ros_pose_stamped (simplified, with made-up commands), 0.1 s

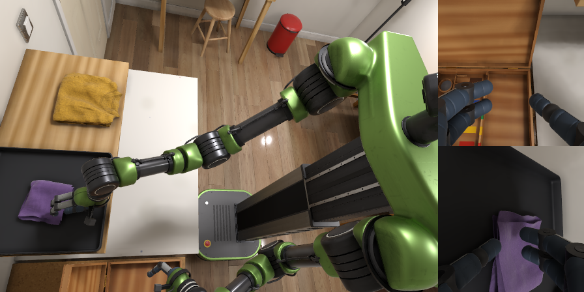R 783 74 1181, 75 23 -62, 63 2 78, 21, tips 0 -19 145, 12 18 146, -12 19 147. L 518 289 1119, 64 2 -77, -5 -100 -7, 40, tips 0 29 145, 12 -28 146, -12 -28 147. Base. Camera 535 216 2041, -24 -40 -89, -97 3 25
right_pose: {position: {x: 0.7833, y: 0.0738, z: 1.1812}, orientation: {x: 0.593, y: 0.675, z: 0.373, w: 0.231}}
right_gripper: {position: 0.0206}
right_thumb: {thumb_x: 0.0000, thumb_y: -0.0193, thumb_z: 0.1455}
right_index: {index_x: 0.0115, index_y: 0.0181, index_z: 0.1464}
right_middle: {middle_x: -0.0115, middle_y: 0.0186, middle_z: 0.1467}
left_pose: {position: {x: 0.5182, y: 0.2888, z: 1.1194}, orientation: {x: -0.940, y: 0.036, z: -0.339, w: 0.024}}
left_gripper: {position: 0.0399}
left_thumb: {thumb_x: 0.0000, thumb_y: 0.0290, thumb_z: 0.1454}
left_index: {index_x: 0.0115, index_y: -0.0280, index_z: 0.1461}
left_middle: {middle_x: -0.0115, middle_y: -0.0279, middle_z: 0.1469}
base: {forward: 0.0000, left: 0.0000, turn_left: 0.000}

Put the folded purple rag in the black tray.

right_pose: {position: {x: 0.7807, y: 0.0742, z: 1.1804}, orientation: {x: 0.593, y: 0.675, z: 0.372, w: 0.231}}
right_thumb: {thumb_x: 0.0000, thumb_y: -0.0199, thumb_z: 0.1456}
right_index: {index_x: 0.0115, index_y: 0.0180, index_z: 0.1465}
right_middle: {middle_x: -0.0115, middle_y: 0.0185, middle_z: 0.1469}
left_pose: {position: {x: 0.5183, y: 0.2888, z: 1.1193}, orientation: {x: -0.940, y: 0.036, z: -0.339, w: 0.025}}
left_gripper: {position: 0.0404}
left_thumb: {thumb_x: 0.0000, thumb_y: 0.0293, thumb_z: 0.1454}
left_index: {index_x: 0.0115, index_y: -0.0284, index_z: 0.1461}
left_middle: {middle_x: -0.0115, middle_y: -0.0282, middle_z: 0.1461}
base: {forward: 0.0000, left: -0.0001, turn_left: 0.000}
